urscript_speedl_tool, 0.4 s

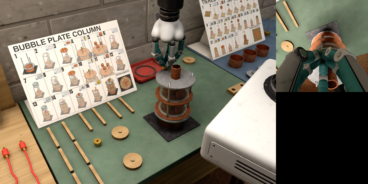R 93 452 776, 0 100 0, 75 0 -67, 12, tips 0 -14 147, 11 -5 146, 10 8 146, -7 15 147, -11 -3 146. Base. Camera 679, 0 60 80, 100 0 0

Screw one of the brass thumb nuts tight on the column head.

speedl(in_tool([0.000, 0.001, -0.007, -0.01, 0.00, 0.01]), a=5)
rq_move(230)
set_thumb([0.000, -0.009, 0.001])
set_index([0.013, 0.001, 0.002])
set_middle([0.003, 0.014, 0.003])
set_ring([-0.007, -0.001, -0.002])
set_little([-0.011, -0.006, 0.002])
set_base([0.000, 0.000, 0.000])
